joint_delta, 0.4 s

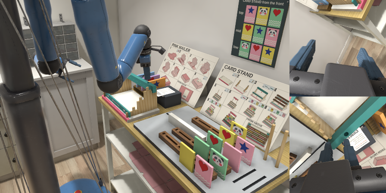R joints -23 8 112 -3 -111 -115, 467 -60 207, 16 2 -99, 68 73 12, 27. L joints 79 -7 95 57 -109 -166, 300 412 130, 71 -49 -50, -63 -14 -77, 94. Torso joints 768. Base. Camera -318 -932 666, 59 67 -44, 75 -66 -1

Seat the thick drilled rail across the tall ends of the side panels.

R508511486528503671505 B500500500
